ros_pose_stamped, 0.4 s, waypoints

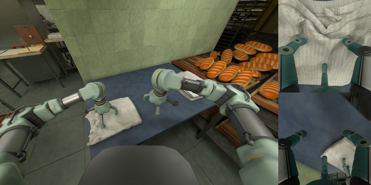R 470 -94 129, 26 0 -97, -48 87 -13, 107, tips 0 -61 147, 53 31 147, -54 31 147. L 457 214 24, 0 0 -100, 55 83 0, 107, tips 0 61 147, 53 -31 147, -53 -31 147. Base. Head 0 42. Camera 110 0 561, 74 0 -67, 0 -100 0
right_pose: {position: {x: 0.4697, y: -0.0942, z: 0.1286}, orientation: {x: -0.255, y: 0.958, z: -0.032, w: 0.127}}
right_gripper: {position: 0.1072}
right_thumb: {thumb_x: 0.0000, thumb_y: -0.0612, thumb_z: 0.1469}
right_index: {index_x: 0.0532, index_y: 0.0310, index_z: 0.1467}
right_middle: {middle_x: -0.0537, middle_y: 0.0310, middle_z: 0.1469}
left_pose: {position: {x: 0.4567, y: 0.2140, z: 0.0245}, orientation: {x: 0.287, y: 0.958, z: -0.001, w: 0.001}}
left_gripper: {position: 0.1067}
left_thumb: {thumb_x: 0.0000, thumb_y: 0.0608, thumb_z: 0.1470}
left_index: {index_x: 0.0531, index_y: -0.0308, index_z: 0.1469}
left_middle: {middle_x: -0.0535, middle_y: -0.0312, middle_z: 0.1466}
base: {forward: 0.0000, left: 0.0000, turn_left: 0.000}
head: {pan: 0.000, tilt: 0.735}

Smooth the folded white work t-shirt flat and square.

right_pose: {position: {x: 0.4699, y: -0.0940, z: 0.1286}, orientation: {x: -0.255, y: 0.958, z: -0.033, w: 0.127}}
right_thumb: {thumb_x: 0.0000, thumb_y: -0.0617, thumb_z: 0.1468}
right_index: {index_x: 0.0529, index_y: 0.0312, index_z: 0.1462}
right_middle: {middle_x: -0.0533, middle_y: 0.0309, middle_z: 0.1470}
left_pose: {position: {x: 0.4497, y: 0.2284, z: 0.0230}, orientation: {x: 0.294, y: 0.956, z: -0.002, w: 0.000}}
left_gripper: {position: 0.1071}
left_thumb: {thumb_x: 0.0000, thumb_y: 0.0618, thumb_z: 0.1460}
left_index: {index_x: 0.0535, index_y: -0.0309, index_z: 0.1468}
left_middle: {middle_x: -0.0525, middle_y: -0.0301, middle_z: 0.1466}
